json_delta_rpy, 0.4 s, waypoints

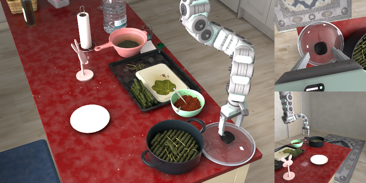R -52 330 110, -1 0 -100, 88 47 0, 90. Base. Camera 375 1473 1335, 0 -75 -66, -100 1 -1

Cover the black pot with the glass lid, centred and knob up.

{"arm": {"position": {"x": 1.3, "y": 0.7, "z": -62.9}, "rotation": {"roll": 0.1, "pitch": -0.4, "yaw": 3.5}, "grip": 0.73}, "base": {"forward": -0.1, "left": 0.0, "turn_left": 0.0}}
